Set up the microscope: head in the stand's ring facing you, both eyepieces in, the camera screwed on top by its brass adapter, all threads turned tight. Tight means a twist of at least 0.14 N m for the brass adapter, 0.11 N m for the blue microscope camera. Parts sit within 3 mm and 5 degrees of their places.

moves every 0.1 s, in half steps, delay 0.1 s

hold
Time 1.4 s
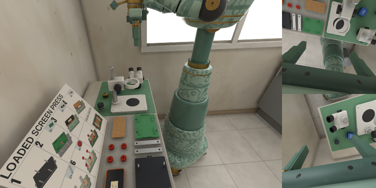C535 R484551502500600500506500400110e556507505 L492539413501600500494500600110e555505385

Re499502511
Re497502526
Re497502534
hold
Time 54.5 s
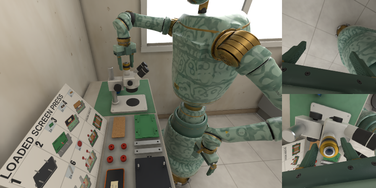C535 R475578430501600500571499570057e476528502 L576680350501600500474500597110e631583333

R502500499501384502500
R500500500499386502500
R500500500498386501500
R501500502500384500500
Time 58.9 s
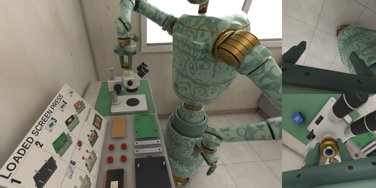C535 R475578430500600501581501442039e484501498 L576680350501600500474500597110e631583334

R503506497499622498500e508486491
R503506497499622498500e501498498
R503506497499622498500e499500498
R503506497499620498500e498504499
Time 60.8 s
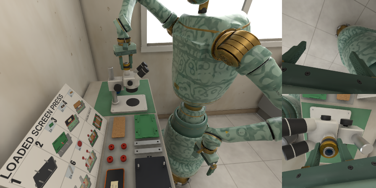C535 R475578430500600500408500460051e492489491 L576680350501600500474500597110e631583333

R502500499500404500500
R500498500498386501500
R500500500498384501500
R500500500500380500500
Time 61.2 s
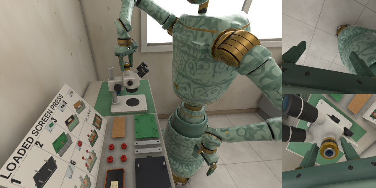C535 R475579430500600500447500415057e487496496 L576680350501600500474500597110e631583333

R501500502500382500500
R500500500500380500500
R500500500500382500500
R500500500498382501500
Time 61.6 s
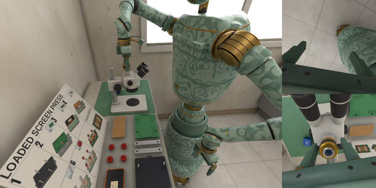C535 R475579430501600500542500409057e481509500 L576680350501600500474500597110e631583333

R500500500498382501500
R501500502500382500500
R500500500500382500500
R500500500500380500500
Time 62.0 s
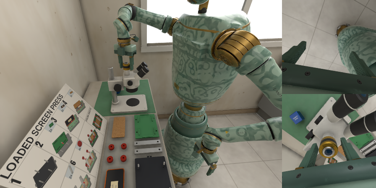C535 R475579430501600500596499473057e478518502 L576680350501600500474500597110e631583333

R500500500498382501500
R501500502498382501500
R501500502499382502500
R502500499501382502500
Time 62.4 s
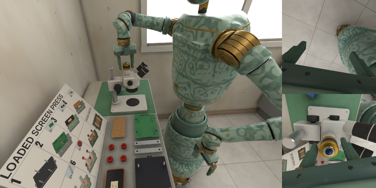C535 R475579430501600500588499547057e476525502 L576680350501600500474500597110e631583333

R502500499500382500500
R500500500500380500500e496550493
R501500502498382501500
R500500500498382501500
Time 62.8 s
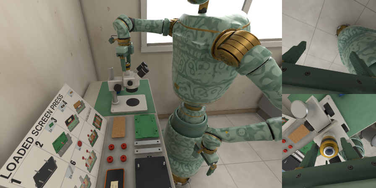C535 R475579430501600500521499598057e475534501 L576680350501600500474500597110e631583333

R500500500499384502500
R500500500499382502500
R502500499501380502500
R502500499500380500500e500514494
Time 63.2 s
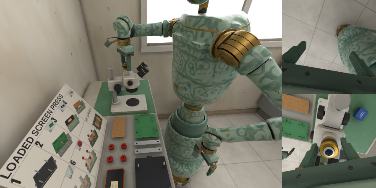C535 R475579430501600500431501572057e475545499 L576680350501600500474500597110e631583333

R500500500500380500500e500500500
R501498502500382500500e501498502
R501498502498390501500e500500500
R500500500498430501500
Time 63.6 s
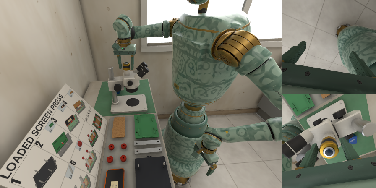C535 R475579430501600500400501493057e475545499 L576680350501600500474500597110e631583334

R500500500500474500500
hold
hold
hold
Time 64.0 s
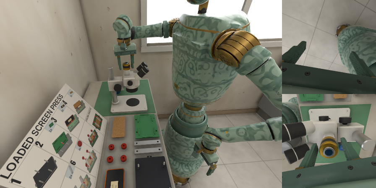C535 R475579430501600500404501472057e475546499 L576680350501600500474500597110e631583333

R500500500500500500460
R500500500500500500460
R502500499500500500460
R500498500500500500490
